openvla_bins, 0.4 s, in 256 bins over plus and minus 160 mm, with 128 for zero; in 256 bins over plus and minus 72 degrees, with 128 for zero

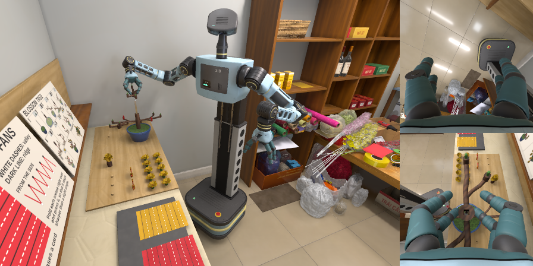R -424 -270 1326, 26 92 -28, -93 16 -33, 47, tips 19 -31 131, 19 31 131, -19 21 130, -19 -21 130. L 278 99 968, -2 88 47, -76 -32 57, 112, tips 19 66 131, 19 -66 131, -19 -66 131, -19 66 131. Base. Camera 751, 2 -88 -47

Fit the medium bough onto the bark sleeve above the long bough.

130 132 128 128 128 128 106 128 128 128 128 128 128 128 128 128 128 128 128 128 128 128 128 128 128 255 128 128 128 128 128 128 128 128 128 128 128 128 128 128 128
